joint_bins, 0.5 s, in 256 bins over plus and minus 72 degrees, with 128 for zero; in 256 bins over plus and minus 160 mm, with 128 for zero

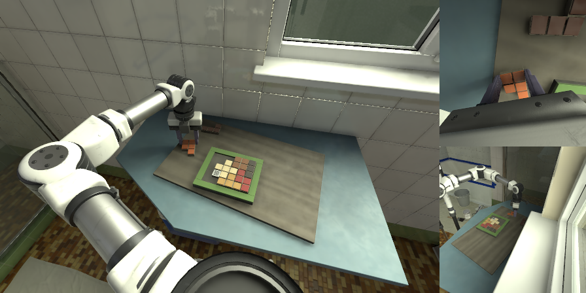R joints -72 95 93 92 85 87 147, 733 243 31, -1 0 -100, 23 -97 0, 49. Torso joints 543. Base. Camera 248 17 555, 67 15 -73, 21 -98 0

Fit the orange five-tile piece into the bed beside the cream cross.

127 135 122 134 121 133 105 93 128 128 128 128
